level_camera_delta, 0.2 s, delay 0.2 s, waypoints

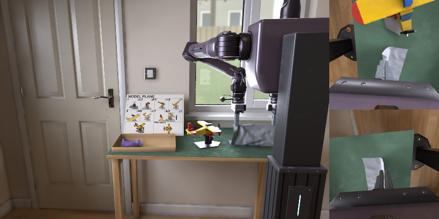R 619 365 1253, -1 100 0, -8 0 -100, 2. L 411 366 1270, 1 100 0, 8 0 100, 2. Base. Camera 514, 0 21 98, 100 1 0

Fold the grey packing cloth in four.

R499536466500500499501 L495535466499500501502 B500500500
